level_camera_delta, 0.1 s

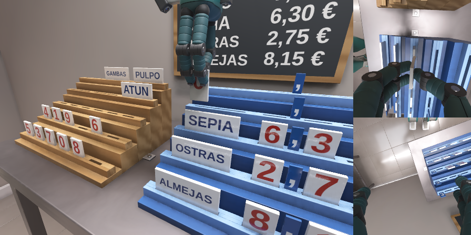R 307 -195 43, 0 100 0, -71 0 71, 126, tips 0 -75 146, 12 74 147, -12 74 147. L 38 25 297, -2 100 -2, 49 3 87, 0, tips 0 8 144, 12 -7 146, -12 -7 146. Base. Head 45 19. Camera 222, 0 32 95, 100 0 0

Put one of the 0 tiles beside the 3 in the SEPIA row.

R500500500500500500500 L547500475499500500500t500473482i500524487m500522488 B500500500
